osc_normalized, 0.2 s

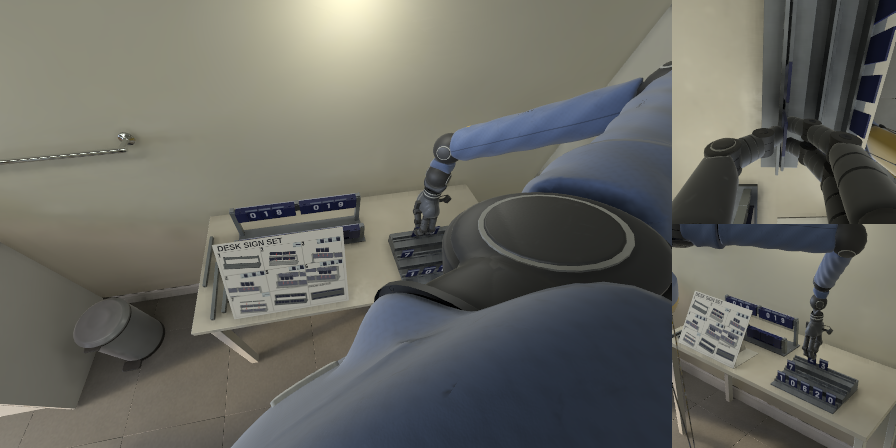R 367 -722 118, -5 4 -100, -86 51 6, 0, tips 0 -10 176, 15 10 177, -15 9 177. Base. Head -41 52. Camera 110 -61 954, 47 -40 -79, -65 -76 0

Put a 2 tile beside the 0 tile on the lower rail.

[0.002, 0.006, 0.088, 0.000, 0.000, 0.000, 1.00, 0.000, 0.000, 0.000, 0.000, 0.000, 0.000, 0.000, 0.000, 0.000, 0.000, 0.000, 0.000, 0.000, 0.000]
